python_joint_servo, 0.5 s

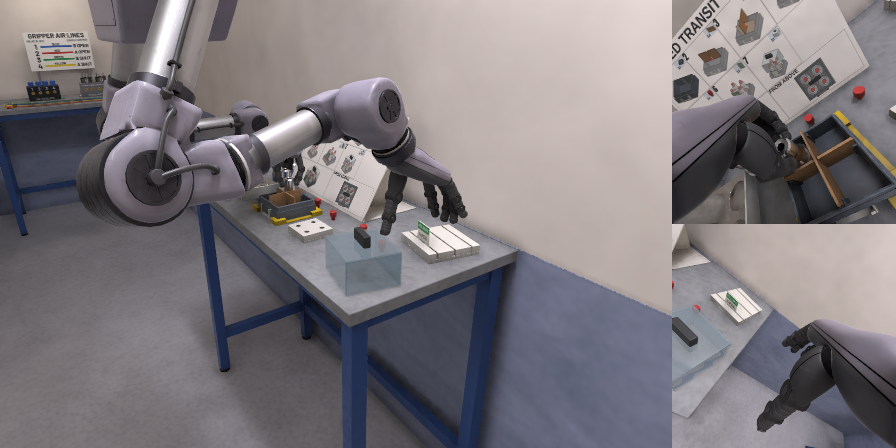R joints -38 21 141 6 -65 18, 284 -312 196, 0 0 -100, 100 0 0, 96, tips 15 -12 123, 26 105 124, 5 106 125, -16 106 122, -40 102 103. L joints -20 9 112 6 -55 5, 368 312 78, 0 0 -100, -100 -1 0, 26, tips 14 -27 124, 22 -67 125, 5 -68 125, -12 -43 56, -28 -40 50. Torso joints 660. Base. Camera -210 -852 501, 49 78 -40, 84 -54 -1
right.servo_j([-0.668, 0.371, 2.464, 0.102, -1.135, 0.316])
right.gripper.move(0.096)
right.move_thumb(0.015, -0.012, 0.123)
right.move_index(0.026, 0.105, 0.124)
right.move_middle(0.005, 0.106, 0.125)
right.move_ring(-0.016, 0.106, 0.122)
right.move_little(-0.040, 0.102, 0.103)
left.servo_j([-0.353, 0.161, 1.953, 0.102, -0.952, 0.080])
left.gripper.move(0.026)
left.move_thumb(0.014, -0.027, 0.124)
left.move_index(0.022, -0.067, 0.125)
left.move_middle(0.005, -0.068, 0.125)
left.move_ring(-0.012, -0.043, 0.056)
left.move_little(-0.028, -0.040, 0.050)
torso.move(0.660)
base.move(0.000, 0.000, 0.000)

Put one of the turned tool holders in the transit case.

left.servo_j([-0.353, 0.161, 1.951, 0.103, -0.951, 0.080])
left.gripper.move(0.037)
left.move_thumb(0.015, -0.021, 0.124)
left.move_index(0.022, -0.073, 0.125)
left.move_middle(0.005, -0.073, 0.125)
left.move_ring(-0.012, -0.042, 0.063)
left.move_little(-0.027, -0.038, 0.058)
